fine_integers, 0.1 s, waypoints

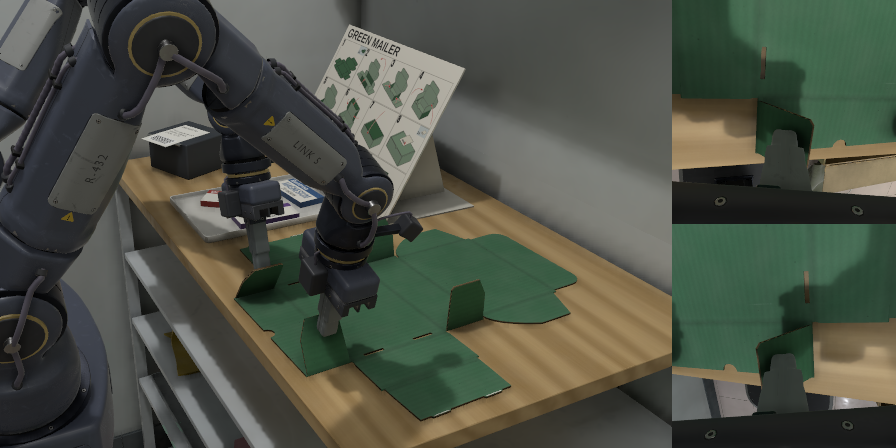R 431 -196 858, 0 28 -96, 4 -96 -28, 0. L 423 -1 857, 1 -28 -96, 4 -96 28, 0. Base. Camera 17 -1002 1411, 42 80 -42, 89 -46 0
43055,-19565,85763,-28526,-592,-29,0,42255,-140,85662,28537,591,40,0,0,0,0

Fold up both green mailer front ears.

42654,-17097,83263,-28909,-557,-25,0,42213,-2375,83162,28956,635,54,10,3,-7,0
